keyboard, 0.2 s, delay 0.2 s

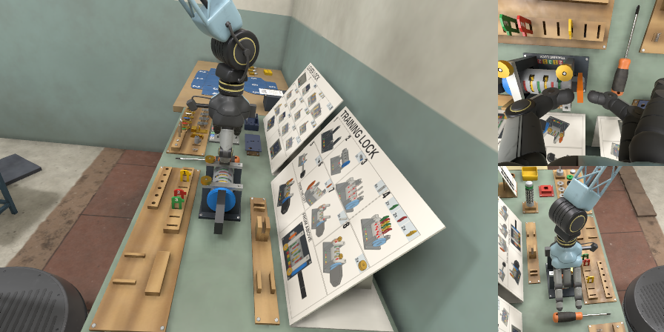R -17 395 647, 0 100 0, -3 0 100, 21, tips 0 -23 158, 30 125 157, 0 21 160, -30 125 156. Camera 487, 7 54 84, 99 -12 0

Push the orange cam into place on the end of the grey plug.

> x14 thumb 0 1 0 middle 0 -4 0
